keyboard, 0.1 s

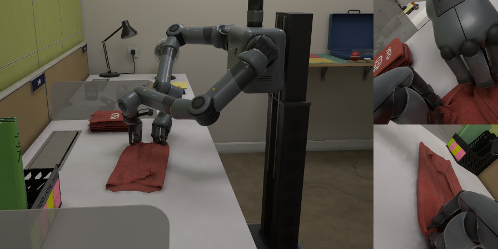R -100 596 1711, -4 100 -7, -45 -8 -89, 0, tips 16 46 120, 24 58 125, 6 58 124, -13 52 121. L -213 595 1705, 0 100 -5, -1 -5 -100, 0, tips 15 -38 123, 24 -52 125, 6 -52 124, -13 -48 121. Base. Camera 1364, 0 29 96, 100 0 0

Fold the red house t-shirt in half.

R> r3 w1 L> r3 w2
